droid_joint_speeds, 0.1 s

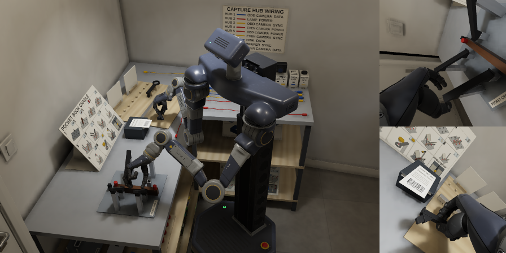R joints 86 10 18 120 29 -102 -44, 114 -542 87, 1 -6 -100, 66 -75 5, 6, tips 15 35 125, 23 56 126, 6 57 125, -10 43 56, -22 42 51. L joints -3 52 -54 92 4 -93 1, 539 -29 166, 40 44 -81, -72 69 3, 36, tips 15 -21 124, 24 -72 125, 6 -72 125, -10 -41 65, -21 -39 59. Torso joints 558. Base. Camera 925 1011 1260, -44 -67 -60, -82 57 -5

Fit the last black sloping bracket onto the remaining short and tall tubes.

[-0.30, 0.12, -0.19, 0.42, 0.12, -0.14, 0.20, 1.00, 0.000, 0.000, 0.000, 0.000, 0.000, 0.000, 0.000, 0.000, 0.000, 0.000, 0.000, 0.000, 0.000, 0.000, 0.000, -0.20, 0.25, 0.43, -0.30, 0.37, -0.17, 0.15, 0.61, 0.000, 0.000, 0.000, 0.000, 0.000, 0.000, 0.000, 0.000, 0.000, 0.000, 0.000, 0.000, 0.000, 0.000, 0.000, 0.000, 0.000, 0.000, 0.00]
